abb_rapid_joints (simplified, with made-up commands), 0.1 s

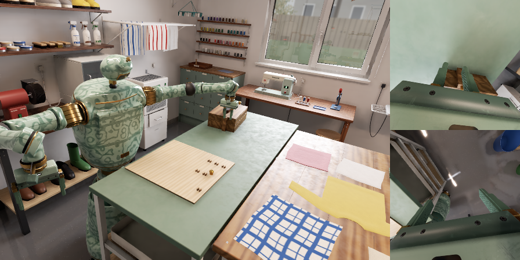R joints 128 81 -105 91 -132 129 -25, 432 -527 175, 1 0 -100, -21 -98 0, 110. L joints 103 79 -81 66 130 -127 -47, 432 640 143, 0 1 -100, -98 -20 0, 33. Torso joints 287. Base. Camera 1200 -743 757, -54 73 -42, 78 62 7
T_ROB_R: MoveAbsJ [128.3,81.1,-105.4,90.8,-131.5,128.7,-24.6], v10, fine, tool0;
T_ROB_R: g_MoveTo 110.0;
T_ROB_L: MoveAbsJ [102.7,79.4,-80.6,66.1,130.2,-127.1,-47.1], v10, fine, tool0;
T_ROB_L: g_MoveTo 33.4;
Set_torso [286.8];
Set_base [0.0,0.0,0.0];

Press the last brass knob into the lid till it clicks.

T_ROB_R: MoveAbsJ [128.3,81.1,-105.4,90.8,-131.5,128.6,-24.6], v10, fine, tool0;
T_ROB_L: MoveAbsJ [101.3,77.8,-81.0,74.2,131.3,-125.3,-39.2], v400, fine, tool0;
Set_base [0.0,-0.1,0.0];
